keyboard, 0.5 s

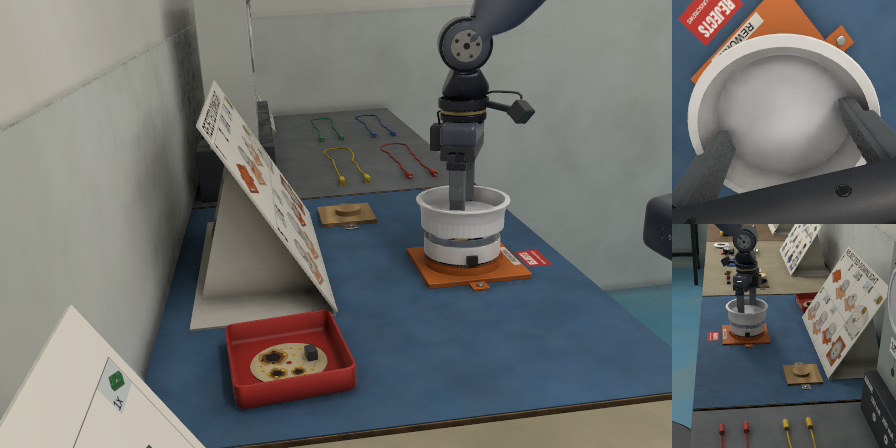R 169 303 914, 0 100 -1, -31 -1 -95, 88. Base. Camera 1225, -2 34 94, 100 5 0

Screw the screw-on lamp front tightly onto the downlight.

> a1 f8 z2
